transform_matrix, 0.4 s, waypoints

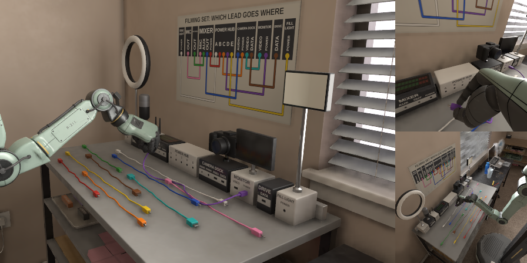R 601 147 880, 30 43 -85, 80 -60 -2, 0, tips 20 42 148, 22 69 150, 8 54 76, -14 52 68. Base. Camera 209 -1006 1217, 44 87 -22, 89 -45 3
matrix: 0.516 0.801 0.303 0.601 0.676 -0.598 0.431 0.147 0.527 -0.018 -0.850 0.880; gripper: 0.000; thumb: 0.020 0.042 0.148; index: 0.022 0.069 0.150; middle: 0.008 0.054 0.076; ring: -0.014 0.052 0.068
base: 0.000 0.000 0.000

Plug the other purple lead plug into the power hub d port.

matrix: 0.685 0.599 0.415 0.598 0.507 -0.801 0.320 0.101 0.524 -0.009 -0.852 0.879; thumb: 0.021 0.055 0.144; index: 0.024 0.057 0.146; ring: -0.014 0.051 0.068
